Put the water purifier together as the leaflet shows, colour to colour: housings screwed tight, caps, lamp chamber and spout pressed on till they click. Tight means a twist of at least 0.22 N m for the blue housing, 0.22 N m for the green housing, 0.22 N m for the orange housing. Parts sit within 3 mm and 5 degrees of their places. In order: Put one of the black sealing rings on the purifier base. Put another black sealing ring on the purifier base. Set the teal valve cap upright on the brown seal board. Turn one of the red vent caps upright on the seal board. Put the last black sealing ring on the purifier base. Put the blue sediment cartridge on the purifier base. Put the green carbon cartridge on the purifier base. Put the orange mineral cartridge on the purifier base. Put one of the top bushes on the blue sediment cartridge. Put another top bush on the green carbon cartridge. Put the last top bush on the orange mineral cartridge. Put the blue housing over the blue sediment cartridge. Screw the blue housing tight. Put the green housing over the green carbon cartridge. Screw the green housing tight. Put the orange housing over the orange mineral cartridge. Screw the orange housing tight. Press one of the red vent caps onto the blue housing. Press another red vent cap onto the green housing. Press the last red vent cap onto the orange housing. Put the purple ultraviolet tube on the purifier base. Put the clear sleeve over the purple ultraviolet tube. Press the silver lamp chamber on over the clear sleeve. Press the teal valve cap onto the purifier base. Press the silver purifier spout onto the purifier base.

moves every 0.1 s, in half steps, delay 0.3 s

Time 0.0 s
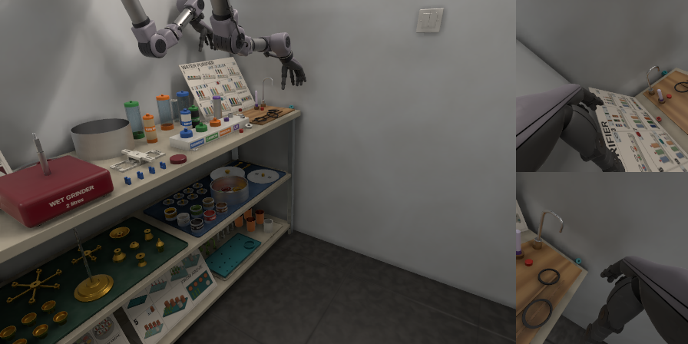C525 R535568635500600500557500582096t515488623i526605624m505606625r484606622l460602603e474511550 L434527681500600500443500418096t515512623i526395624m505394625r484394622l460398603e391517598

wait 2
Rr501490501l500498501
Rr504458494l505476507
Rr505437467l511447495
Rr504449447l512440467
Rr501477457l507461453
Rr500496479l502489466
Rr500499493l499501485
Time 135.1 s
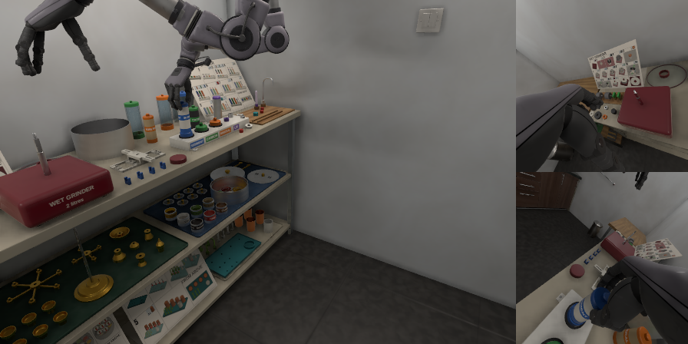C525 R426568546500600500454500411034t515522624i523571625m505572625r488543556l472540551e515515572 L398518421500600500598500518096t515512623i526395624m505394625r484394622l460398603e488508449

Rm500501500
Ri500501500m500501500
Rt500499500i500502500m500501500
Rt500495500i501506500m500505500r500500501l500500501
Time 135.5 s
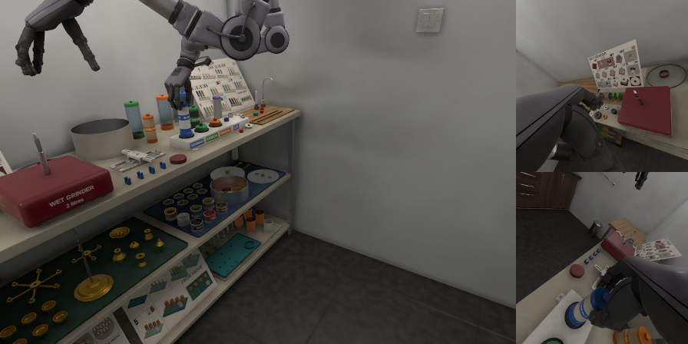C525 R426568546500600500454500411038t515520624i523573625m505574625r488543556l472540551e515515572 L398518421500600500598500518096t515512623i526395624m505394625r484394622l460398603e488508449

Rt500490500i501508500m500508500r500499505l500499504
Rt500493500m500506500l501498505
Rr500499505l501498506
Rr500499505
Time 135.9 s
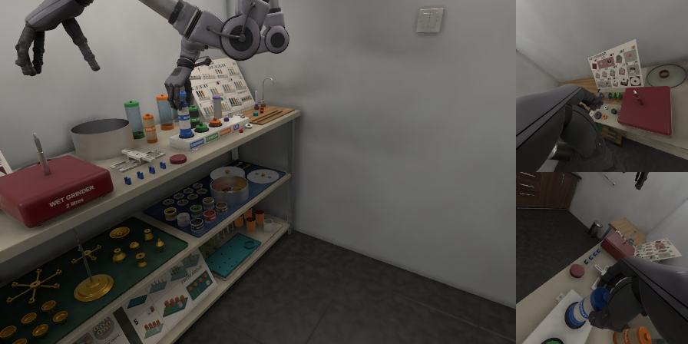C525 R426568546500600500454500411042t515519624i523575625m505576625r488543556l472540551e515514572 L398518421500600500598500518096t515512623i526395624m505394625r484394622l460398603e488508449

Rl500500503
R500486500r500499503
R502466501r500499502l500500501
R500452515
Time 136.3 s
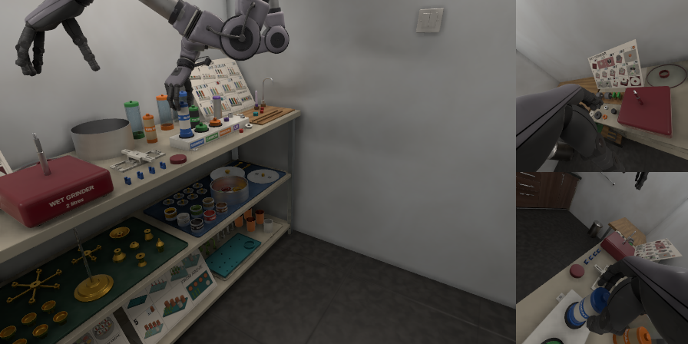C525 R426568546500600500454500411055t515512624i524582625m505582625r489541562l473538558e515514572 L398518421500600500598500518096t515512623i526395624m505394625r484394622l460398603e488508449

R500448539
R499466567t500499500i500501500m500501500
R499496587
R500522596
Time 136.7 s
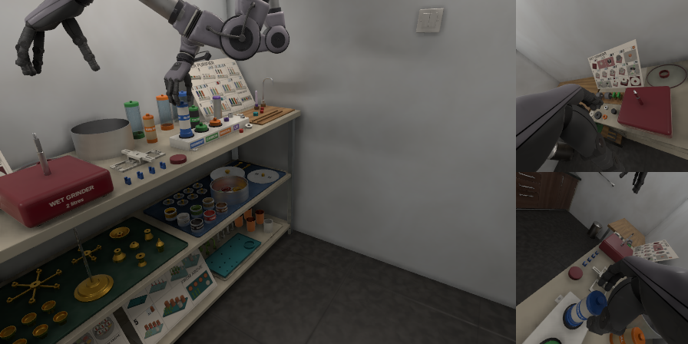C525 R426562547500600500454500411055t515512624i524582625m505582625r489540566l473538559e515514573 L398518421500600500598500518096t515512623i526395624m505394625r484394622l460398603e488508449

R500534600
R499538593
R499540593
R499540591
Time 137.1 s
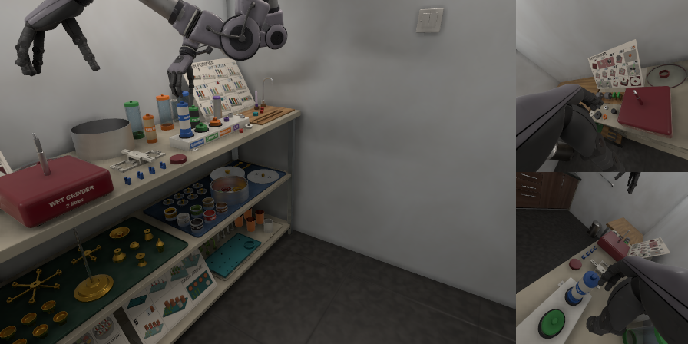C525 R426559563500600500454500411056t515511624i524582625m505582625r489540566l473538559e514510598 L398518421500600500598500518096t515512623i526395624m505394625r484394622l460398603e488508449

R500536581
R500534559
R499532541
R499522522
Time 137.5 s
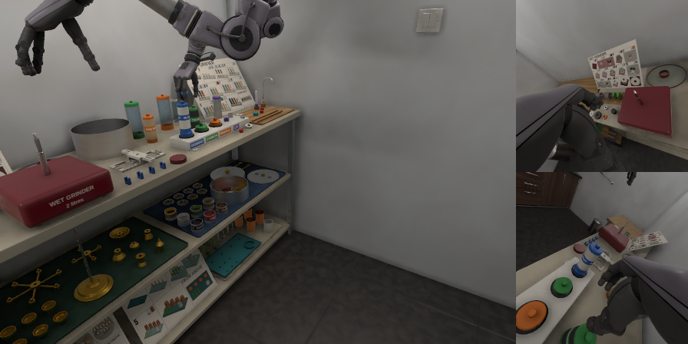C525 R426567583500600500454500411056t515511624i524582625m505582625r489540566l473538559e512499619 L398518422500600500598500518096t515512623i526395624m505394625r484394622l460398603e488508449

hold
hold
R501502498
R501518498
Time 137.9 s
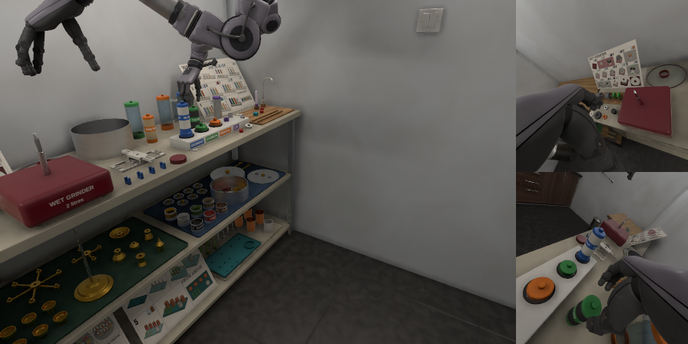C525 R426574592500600499454499411056t515511624i524582625m505582625r489540566l473538559e510496624 L398518421500600500598500518096t515512623i526395624m505394625r484394622l460398603e488508449

R501534498502498501500
R501538498
R500532500t500502500i500498500m500498500
R499520502t500505500i500495500m500495500
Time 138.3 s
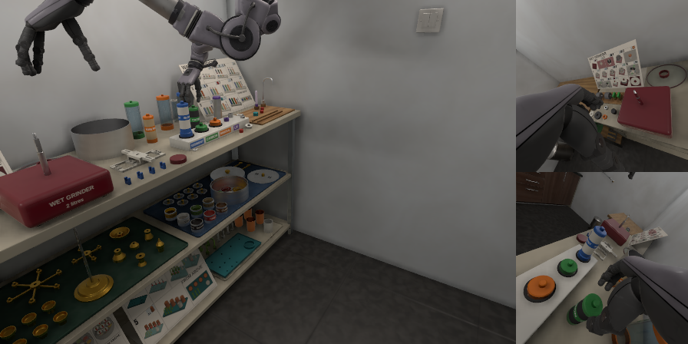C525 R426575592500600500454500411056t515511624i524582625m505582625r489540566l473538559e510497622 L398518422500600500598500518096t515512623i526395624m505394625r484394622l460398603e488508449

R500512500
R500506500i500498500m500499500
Rt501509499i500496500m500496499r500500498l500500498
Rt500499500i500500501m500499500r500501500l500500501
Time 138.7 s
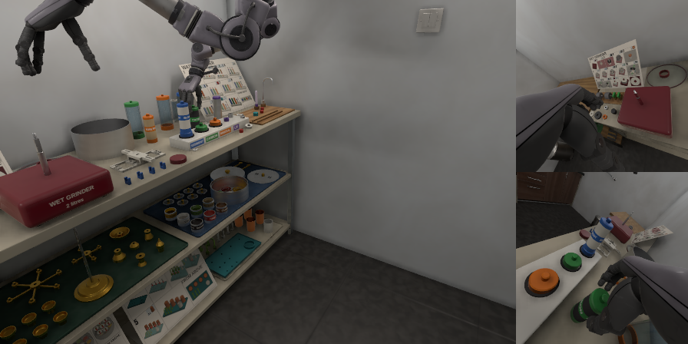C525 R426582592500600500455500411053t515512624i524581625m505581625r489540566l473538559e508501618 L398518421500600500598500518096t515512623i526395624m505394625r484394622l460398603e488508449

Rt500504500i500497500m500496500r500500499l500500499
Rt500509499i500494499m500494499r500500498l500500498
Rt501517497i499490498m500491498r500500497
Rt501515497i499492499m500492498r500500497l500500498
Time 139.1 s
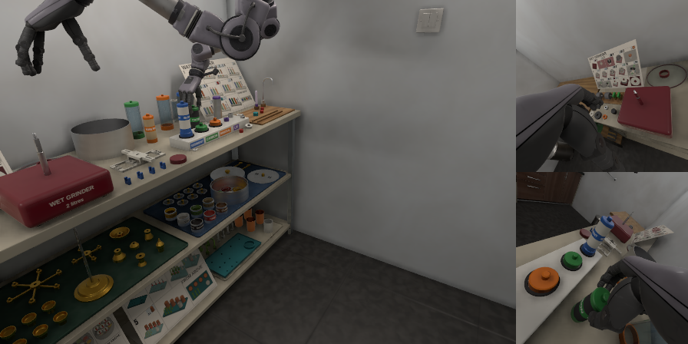C525 R426583592499600500455500411042t515519624i523576625m505576625r489540565l473538558e508501617 L398518421500600500598500518096t515512623i526395624m505394625r484394622l460398603e488508449

Rt501515497i499492499m500491498r500500497l500500498
R500498500m500491498r500500497l500500498
R501492498t501515497i499492499m500491498l500500498
R503474493r500501497l500501498
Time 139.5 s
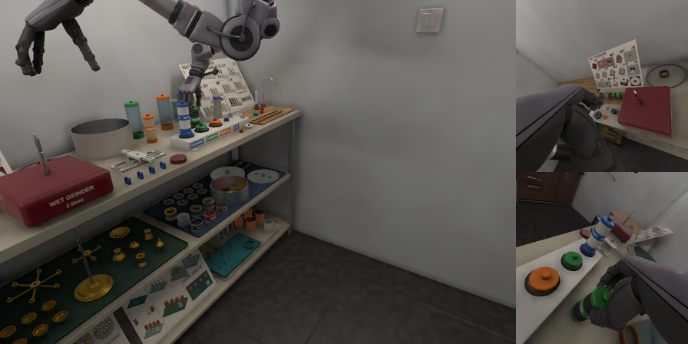C525 R426583592500600500455500411035t515523624i523573625m505573625r489540562l473538557e508501617 L398518421500600500598500518096t515512623i526395624m505394625r484394622l460398603e488508449

R505454485l500501498
R513438466
R523432447t501516496r500501498l500501498
R531432429
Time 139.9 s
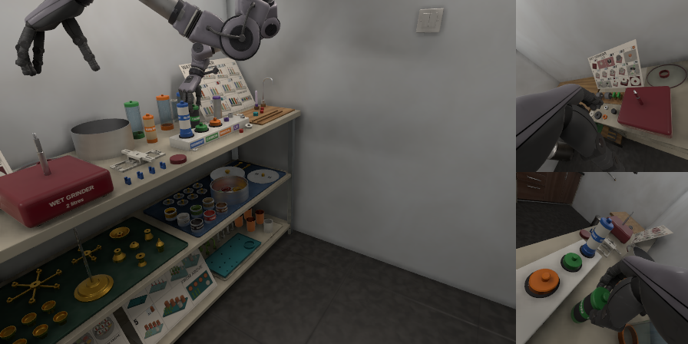C525 R427581592499600500455500411035t515522624i523572625m505572625r489541559l473538554e509500618 L398518421500600500598500518096t515512623i526395624m505394625r484394622l460398603e488508449

R533440419
R532458416
R533474419
R527494438499500497500
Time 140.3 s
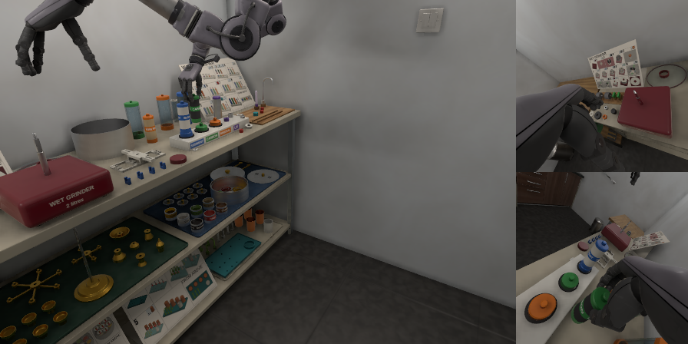C525 R431567582499600501455500411035t515522624i523572625m505573625r488542556l472539552e516498620 L398518421500600500598500518096t515512623i526395624m505394625r484394622l460398603e488508449

R517506457
R507508479
hold
hold
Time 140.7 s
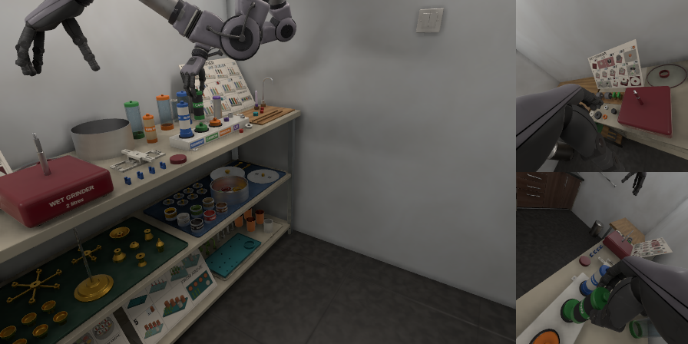C525 R438561566500600500455500411035t515522624i523572625m505573625r488542556l472539551e525505604 L398518421500600500598500518096t515512623i526395624m505394625r484394622l460398603e488508449

hold
R498504499
R496510498
R498514499
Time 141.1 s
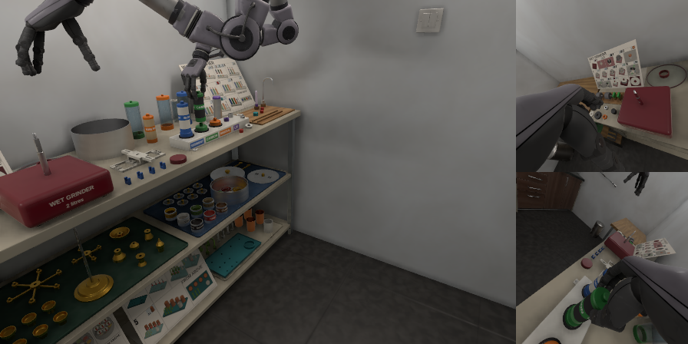C525 R438562563500600500455500411035t515522624i523572625m505573625r488542556l472539551e526507599 L398518421500600500598500518096t515512623i526395624m505394625r484394622l460398603e488508449

R500516500
R500516500
R498514499
R500512500
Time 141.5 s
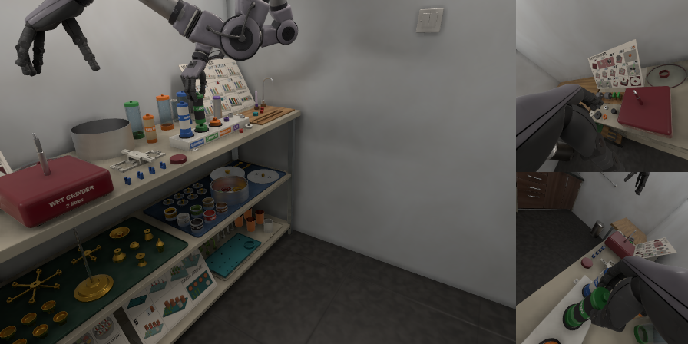C525 R438564563500600500455500411035t515522624i523572625m505573625r488542556l472539551e525507598 L398518421500600500598500518096t515512623i526395624m505394625r484394622l460398603e488508449

R500506500
R500502500
R500500500
hold
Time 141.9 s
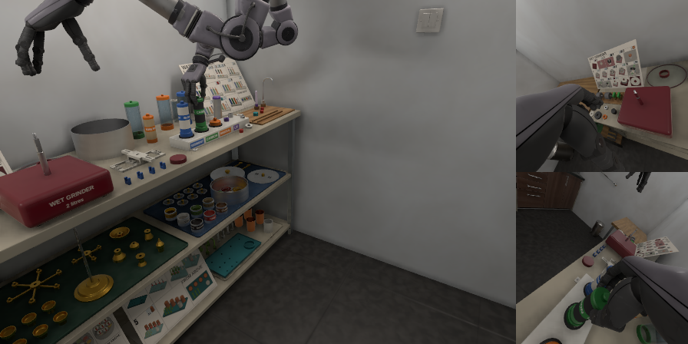C525 R438567563500600500455500411035t515522624i523572625m505573625r488542556l472539551e525508597 L398518421500600500598500518096t515512623i526395624m505394625r484394622l460398603e488508449

hold
R500500500t501508499i500496499m500495499
Rt501500500i500499500m500499500
Rt500499500i500501500m500501500
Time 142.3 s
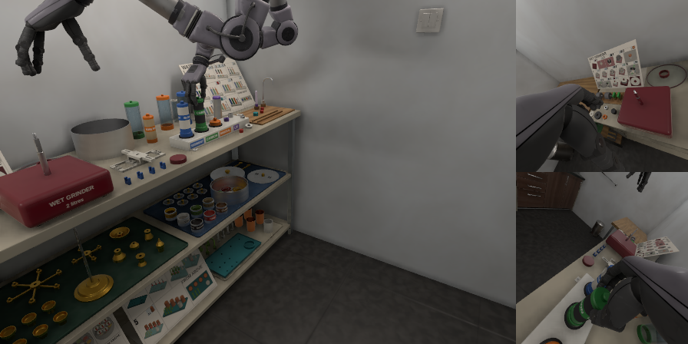C525 R438568563500600500455500411035t515522624i523572625m505573625r488542556l472539551e525508596 L398518421500600500598500518096t515512623i526395624m505394625r484394622l460398603e488508449

hold
Rt499500500i500501500m500501500
Ri500502500m500502500
Rt500496500i501505500m500505500
Rt500491500i501509500m500508500r500499505l500499504
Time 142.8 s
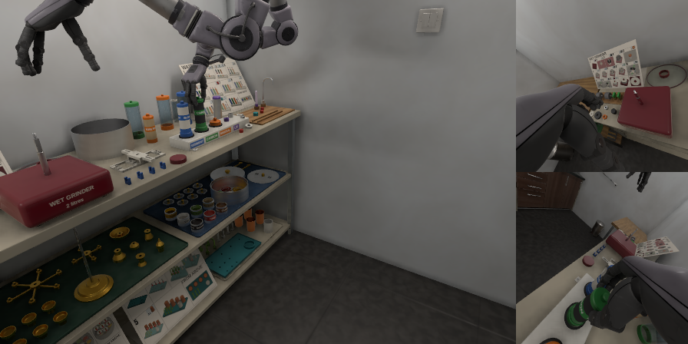C525 R438568563500600500455500411038t515520624i523573626m505574625r488542556l472539551e525508596 L398518421500600500598500518096t515512623i526395624m505394625r484394622l460398603e488508449

Rt500492500i501507500m500506500r500498506
Rt500496500r500498506l500499505
Rr500499505l500499504
Rr500500504l500499504
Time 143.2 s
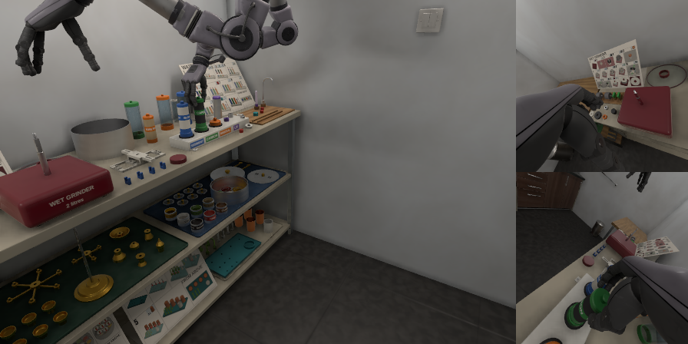C525 R438568563500600500455500411051t515514624i523580626m505580625r488541559l473539553e525508596 L398518421500600500598500518096t515512623i526395624m505394625r484394622l460398603e488508449

R498490499
R496468500
R476460500
R444470499
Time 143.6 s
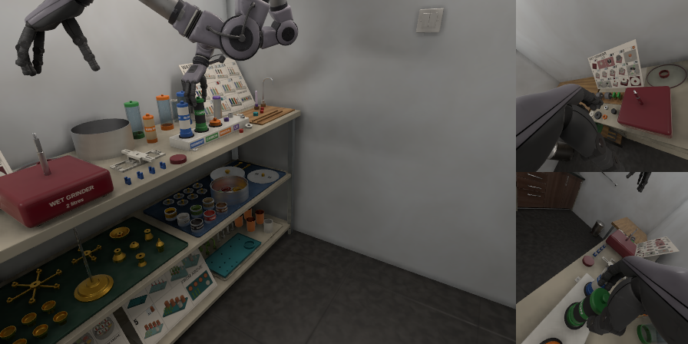C525 R438568563500600500455500411055t514512624i524582626m505582625r489540565l473537559e525508596 L398518421500600500598500518096t515512623i526395624m505394625r484394622l460398603e488508449

R415488496t500499500i500501500m500501500
R401504496
R399516497
R400522498
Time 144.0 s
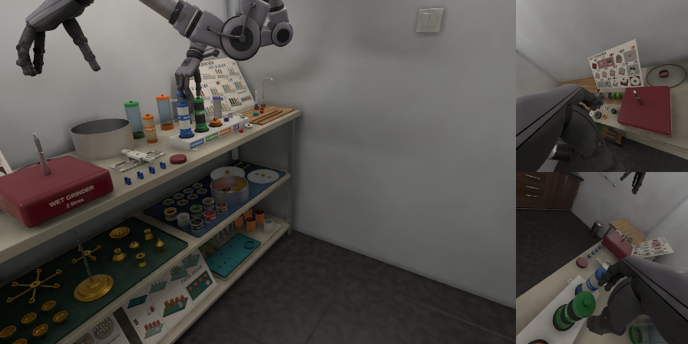C525 R430561563500600500455500411055t515512624i524582626m505582625r489540566l473537559e520509598 L398518421500600500598500518096t515512623i526395624m505394625r484394622l460398603e488508449

R400526498
R400528498501502503500
R408526497
R415526496
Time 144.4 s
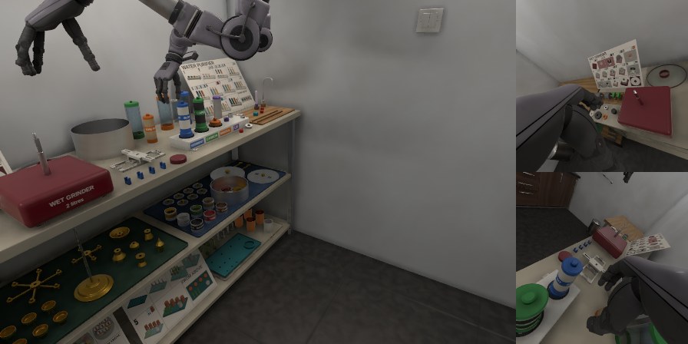C525 R409565562501600500455500411056t514511624i524583626m505583625r489540566l473537559e500513592 L398518421500600500598500518096t515512623i526395624m505394625r484394622l460398603e488508449

R431526498
R455526498
R478522499
hold
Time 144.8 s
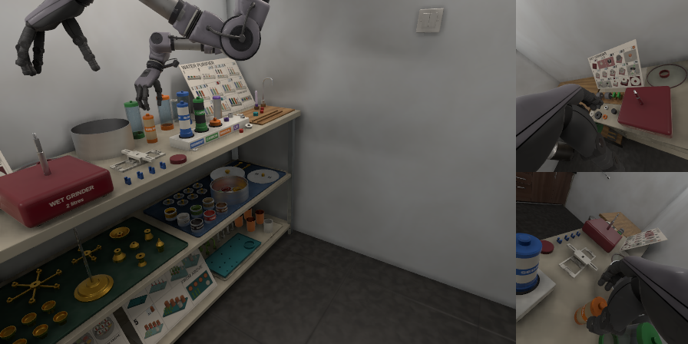C525 R390571562500600500454500411056t514511624i524583626m505583625r489540566l473537559e480512585 L398518421500600500598500518096t515512623i526395624m505394625r484394622l460398603e488508449

R497502501
hold
hold
R500516500
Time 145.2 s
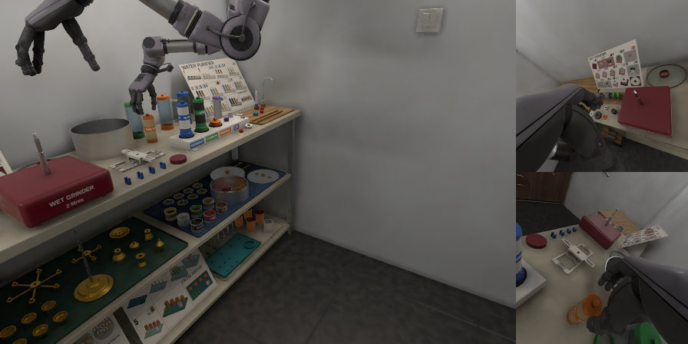C525 R386574562500600500454500411056t514511624i524583626m505583625r489540566l473537559e473510582 L398518421500600500598500518096t515512623i526395624m505394625r484394622l460398603e488508449

R500532500498500499500
R500536500
R500532500t501502500i500499500m500498500
R500522500t501505500i500495500m500495500
R500514500m500495500
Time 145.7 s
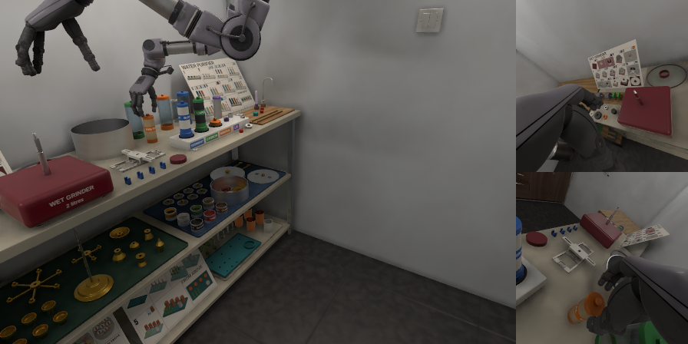C525 R386577561500600500454500411056t514511624i524583626m505583625r489540566l473537559e472510582 L398518421500600500598500518096t515512623i526395624m505394625r484394622l460398603e488508449

R500506500t500501500i500499500m500499500
Rt500506499i500498499m500497499r500500499l500500499
Rt499500500i500499500m500499500r500500501l500500501
Rt500503500i500495500m500496500l500500501
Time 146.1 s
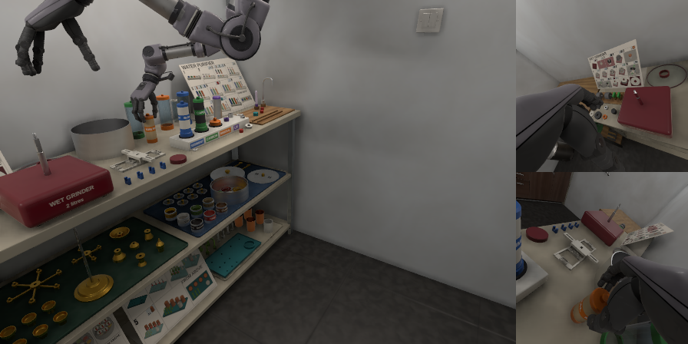C525 R386582562500600500454500411049t515515624i523579626m505579625r489540566l473537559e470509581 L398518421500600500598500518096t515512623i526395624m505394625r484394622l460398603e488508449

Rt500505500i499493500m500493500r500500501
Rt500509500i499490500m500490500
Rt500505500i500496500m500496500l500500499
Rt500506499i500499500m500499499r500500499
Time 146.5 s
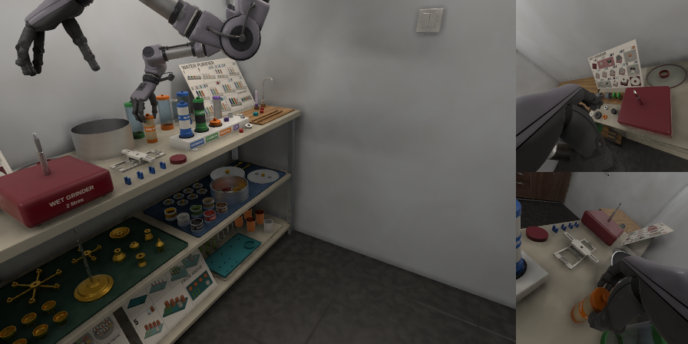C525 R386583562500600500454500411045t515517624i523577625m505577625r489540566l473537560e470509581 L398518421500600500598500518096t515512623i526395624m505394625r484394622l460398603e488508449

Rt501513498i500497499m500497498r500500497l500500497
Rt501516496i500494498m500494497
Rm500493498r500500497l500500497
Rt501516496i499490498m500489497r500500497l500500498
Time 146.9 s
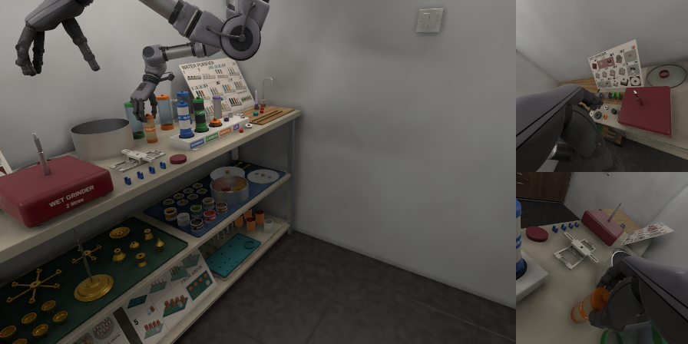C525 R386583562500600500454500411037t515520624i523572626m505573625r489540566l473537559e470509581 L398518421500600500598500518096t515512623i526395624m505394625r484394622l460398603e488508449

R500496500r500500497l500500498
R504486502r500500497l500500498
R514468504i499492499m500491498r500500497l500500498
R535456511
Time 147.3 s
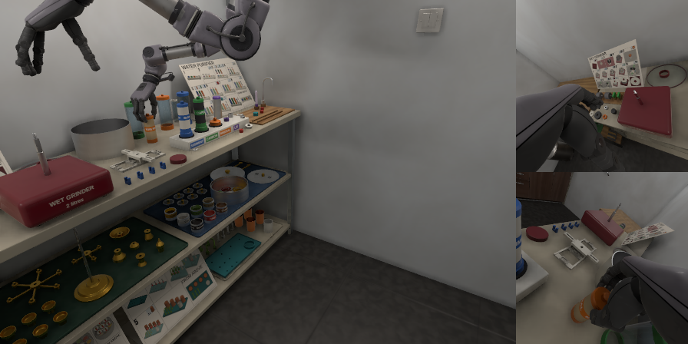C525 R386583562500600500454500411035t515522624i523571625m505572625r489540562l473537556e470509581 L398518421500600500598500518096t515512623i526395624m505394625r484394622l460398603e488508449

R561454520r500501497l500501498
R582456527
R595458528
R596460529t502517497i499492498r500501499l500501499
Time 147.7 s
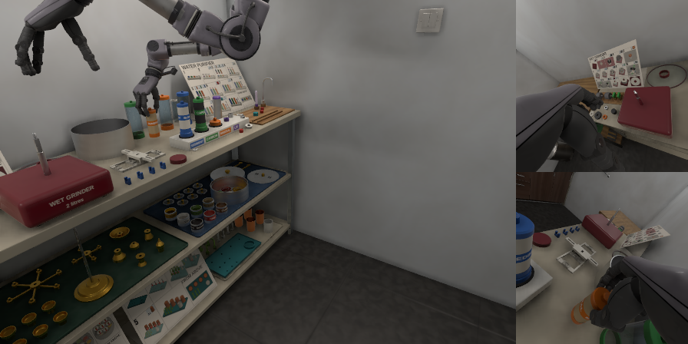C525 R391576563500600500454500411035t515522624i523571626m505572625r489540559l473537554e476511583 L398518421500600500598500518096t515512623i526395624m505394625r484394622l460398603e488508449

R598460530
R595462528
R596464529r500501499l500501499
R598470530
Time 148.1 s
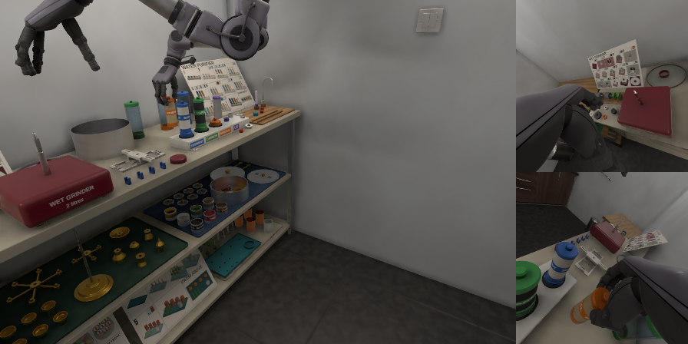C525 R410567569500600500454500411035t515522624i523571625m505572625r488542556l473539552e496511596 L398518421500600500598500518096t515512623i526395624m505394625r484394622l460398603e488508449

R600476531
R596486529
R593498527
R574510521
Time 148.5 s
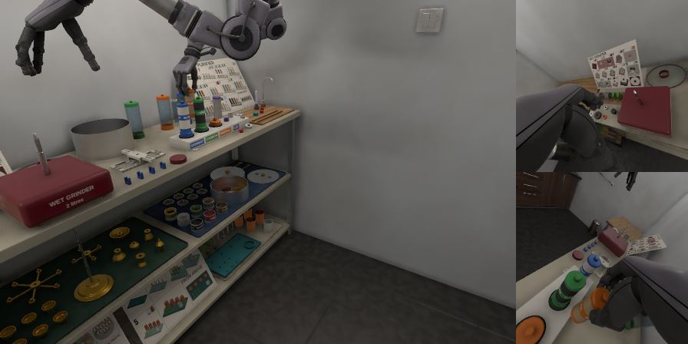C525 R430560575500600500454500411034t515522624i523571625m505572625r488543555l472540551e515502614 L398518421500600500598500518096t515512623i526395624m505394625r484394622l460398603e488508449

R550518515
R529518508
R511510505
hold
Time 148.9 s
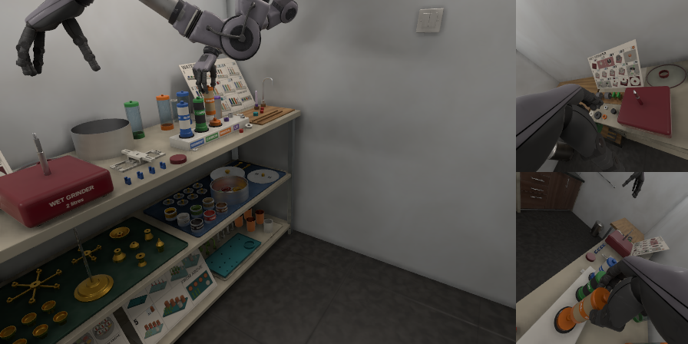C525 R448560580500600500454500411034t515522624i523571625m505572625r488543555l472540551e528486629 L398518421500600500598500518096t515512623i526395624m505394625r484394622l460398603e488508449

hold
hold
R500504500
R498510499
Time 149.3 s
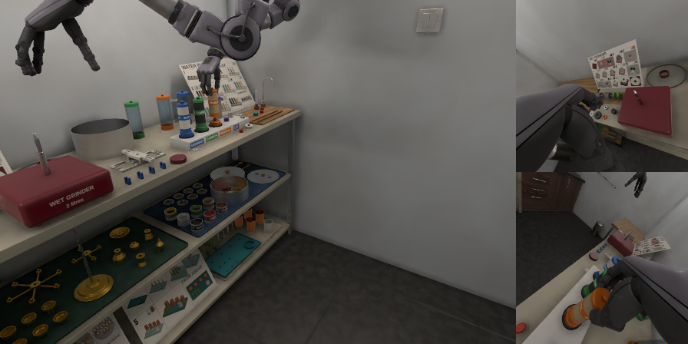C525 R450562581500600499454500411034t515522624i523571625m505572625r488543555l472540551e530484629 L398518421500600500598500518096t515512623i526395624m505394625r484394622l460398603e488508449

R499514497
R501516498
R500516500
R499516502
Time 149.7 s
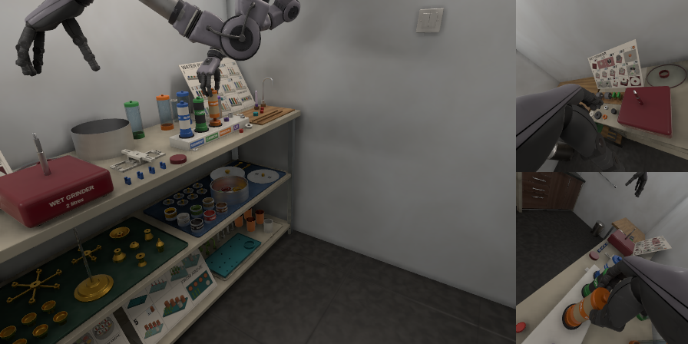C525 R450564581500600500454500411034t515522624i523571625m505572625r488543555l472540551e530486628 L398518421500600500598500518096t515512623i526395624m505394625r484394622l460398603e488508449

R498512499
R500506500
R500502500
hold
